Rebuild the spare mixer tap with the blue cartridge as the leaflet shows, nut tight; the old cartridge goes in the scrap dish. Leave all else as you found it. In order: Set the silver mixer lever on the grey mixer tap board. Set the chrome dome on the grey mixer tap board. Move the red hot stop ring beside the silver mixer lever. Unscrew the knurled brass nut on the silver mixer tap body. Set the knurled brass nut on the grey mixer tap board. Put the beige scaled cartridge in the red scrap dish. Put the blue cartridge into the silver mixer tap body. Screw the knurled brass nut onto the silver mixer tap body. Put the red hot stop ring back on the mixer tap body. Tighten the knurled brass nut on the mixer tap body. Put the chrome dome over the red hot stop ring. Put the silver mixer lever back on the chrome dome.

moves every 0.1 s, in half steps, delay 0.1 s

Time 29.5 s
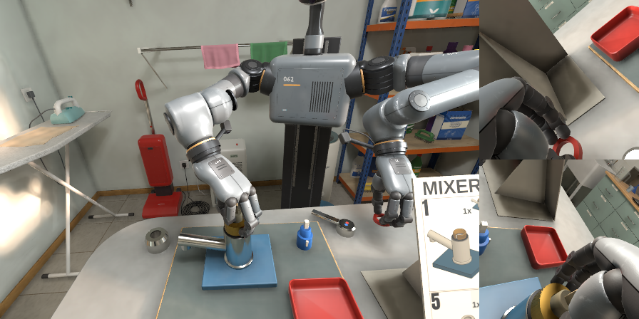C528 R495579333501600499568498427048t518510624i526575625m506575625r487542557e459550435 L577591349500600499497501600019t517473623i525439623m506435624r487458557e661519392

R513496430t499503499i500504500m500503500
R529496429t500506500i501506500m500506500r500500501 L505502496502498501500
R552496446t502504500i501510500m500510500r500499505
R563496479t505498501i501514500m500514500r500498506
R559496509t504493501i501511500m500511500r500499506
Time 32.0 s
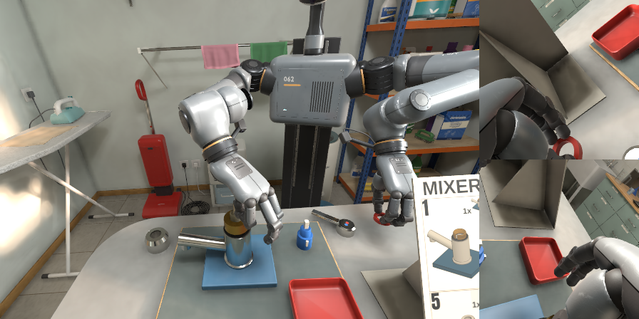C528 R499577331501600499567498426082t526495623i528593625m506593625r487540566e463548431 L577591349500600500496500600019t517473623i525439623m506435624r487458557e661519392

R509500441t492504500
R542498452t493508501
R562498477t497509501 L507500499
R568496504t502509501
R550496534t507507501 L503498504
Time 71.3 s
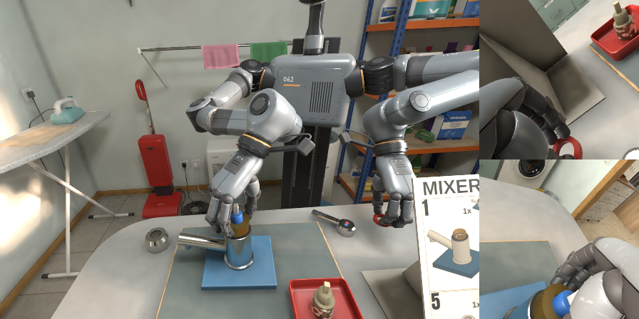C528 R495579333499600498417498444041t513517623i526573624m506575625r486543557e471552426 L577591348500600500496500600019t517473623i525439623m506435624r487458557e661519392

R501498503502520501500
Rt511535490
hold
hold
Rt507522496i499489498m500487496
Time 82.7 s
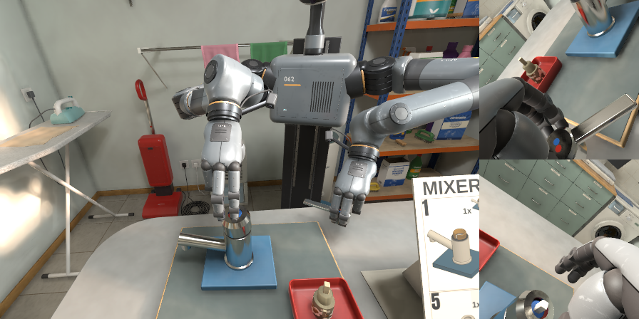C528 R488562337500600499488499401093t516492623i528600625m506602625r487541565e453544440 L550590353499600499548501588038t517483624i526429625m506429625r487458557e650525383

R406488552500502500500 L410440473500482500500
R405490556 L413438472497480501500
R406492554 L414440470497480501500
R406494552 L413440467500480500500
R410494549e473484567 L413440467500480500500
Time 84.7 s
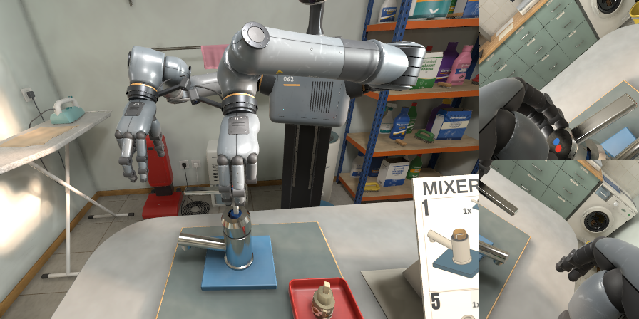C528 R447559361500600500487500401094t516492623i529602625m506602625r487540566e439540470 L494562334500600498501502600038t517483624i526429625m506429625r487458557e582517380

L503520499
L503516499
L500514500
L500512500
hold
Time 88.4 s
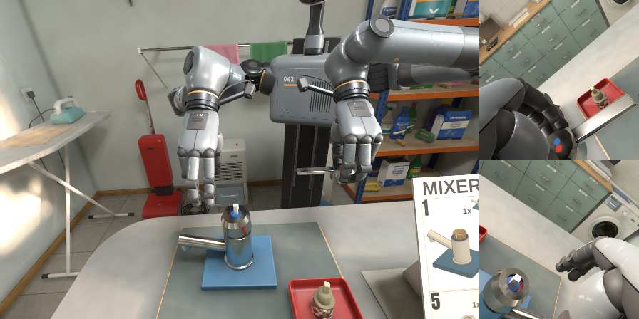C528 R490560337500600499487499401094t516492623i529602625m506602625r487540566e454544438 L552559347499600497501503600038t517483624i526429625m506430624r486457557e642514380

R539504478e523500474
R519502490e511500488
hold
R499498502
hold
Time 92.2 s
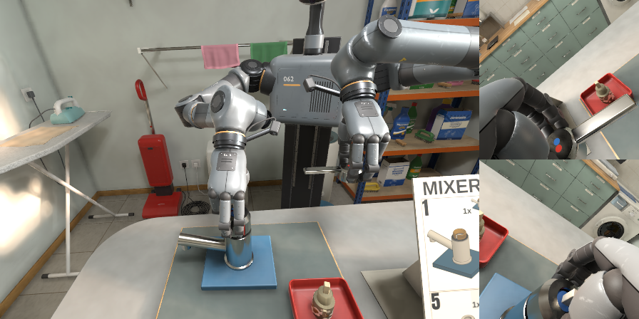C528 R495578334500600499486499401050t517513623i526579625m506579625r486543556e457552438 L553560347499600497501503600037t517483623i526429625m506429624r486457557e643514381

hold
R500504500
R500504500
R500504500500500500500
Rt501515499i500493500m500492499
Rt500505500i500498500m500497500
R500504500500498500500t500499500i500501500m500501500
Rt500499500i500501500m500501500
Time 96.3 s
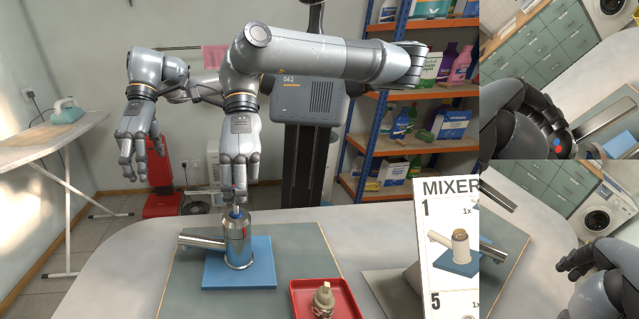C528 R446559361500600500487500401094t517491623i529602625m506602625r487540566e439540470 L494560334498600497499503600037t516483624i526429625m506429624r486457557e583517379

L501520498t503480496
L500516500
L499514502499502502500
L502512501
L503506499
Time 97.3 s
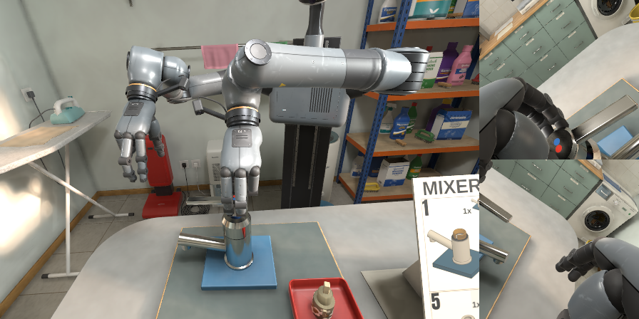C528 R446559361500600500487500401094t517491623i529602625m506602625r487540566e439540470 L494566334497600497500503600037t517483624i526429625m506429624r486457557e584519378

L500516500
L500514500
L500508500
hold
R501500498
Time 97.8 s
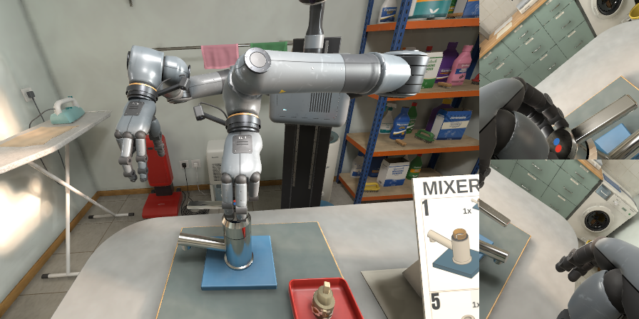C528 R446559361500600500487500401094t517491623i529602625m506602625r487540566e439540470 L494569334497600497500503600037t517483624i526429625m506429624r486457557e584520378

hold
L500506500t502486498i500508498m500507498
L500506500501498498500t501495499i500503499m500502499
Lt500501500i500499500m500499500
Lt500501500i500499500
L500502500t500501500i500498500m500498500
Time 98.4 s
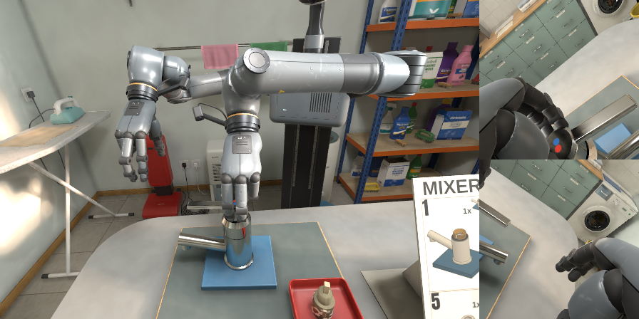C528 R446559361500600500487500401094t517491623i529602625m506602625r487540566e439540470 L494569334498600497499503600041t517485624i526428625m506428624r486457557e583520378

L500484500t500502500i500497500m500498500
L502466501t500505500i501493500m500493500r500501501
L505460503t500509500i501488500m500488500r500501505
L515462506500498500500t500513500i501485500m500484500r500503506
L537468515t500513500i501484500m500484500r500502507
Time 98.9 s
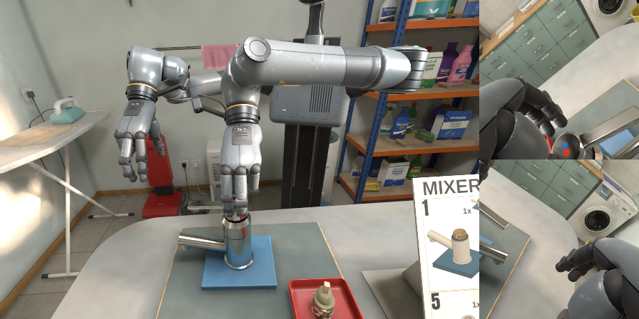C528 R446559361500600500487500401094t517491623i529602625m506602625r487540566e439540470 L495563334498600497499503600058t517492624i527418625m506418624r487458560e585517378

L559476525503498499500t500508500r500501505
L581482532t500503500e579494479
L591486537r500500502
L592488540503498499500r500500501
L591490542504498497500
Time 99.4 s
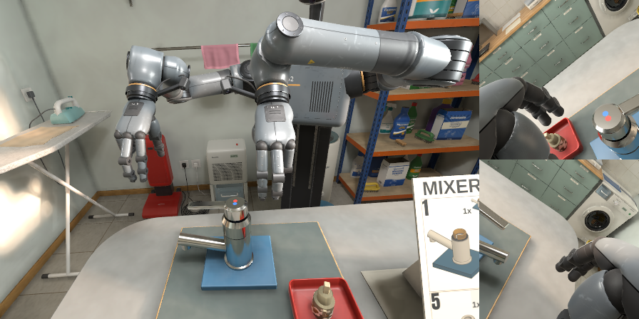C528 R447559361500600500487500401094t517491623i529602625m506602625r487540566e439540470 L517556343498600498498502600081t517502624i528405625m506405624r487460566e607514374

L589490541
L589490541502498496500
L587492537
L579492535504498497500
L558494527
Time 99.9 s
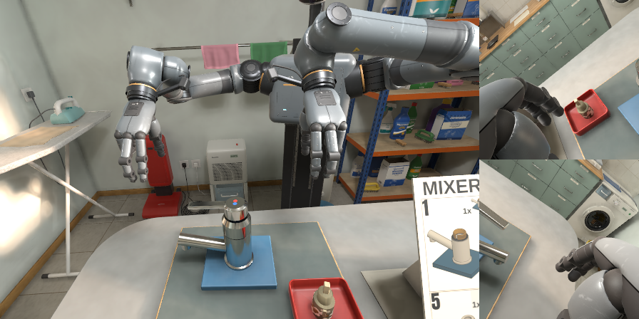C528 R447559361500600500487500401094t517491623i529602625m506602625r487540566e439540470 L538554352499600498496502600081t517502624i528405625m506405624r487460566e629512376

L537496515
L519498508
hold
hold
hold
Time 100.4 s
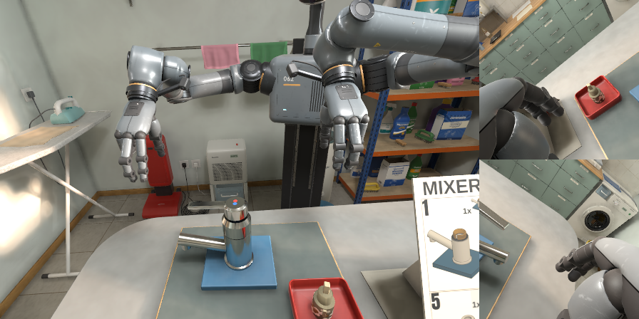C528 R446559361500600500487500401094t517491623i529602625m506602625r487540566e439540470 L546553355500600500496500600081t517502624i528405625m506405624r487460566e634511378

hold
hold
hold
hold
hold
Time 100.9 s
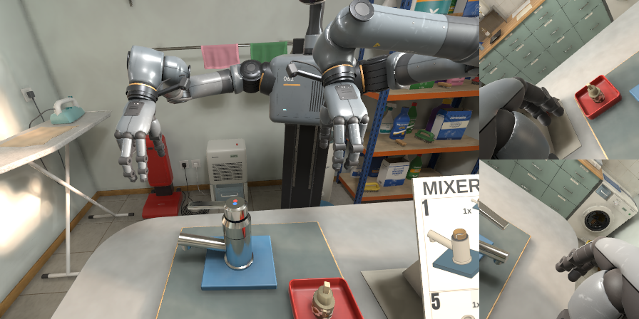C528 R446559361500600500487500401094t517491623i529602625m506602625r487540566e439540470 L546553355500600500496500600081t517502624i528405625m506405624r487460566e634511378

hold
hold
hold
hold
hold
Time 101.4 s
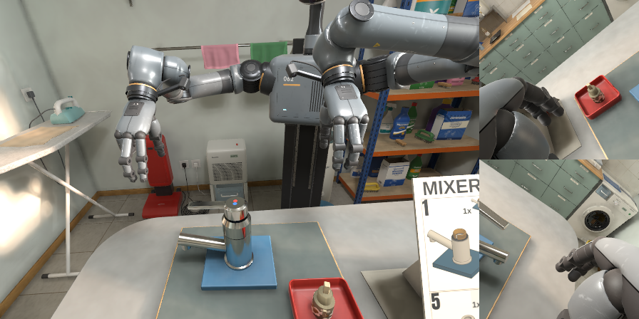C528 R446559361500600500487500401094t517491623i529602625m506602625r487540566e439540470 L546553355500600500496500600081t517502624i528405625m506405624r487460566e634511378

done
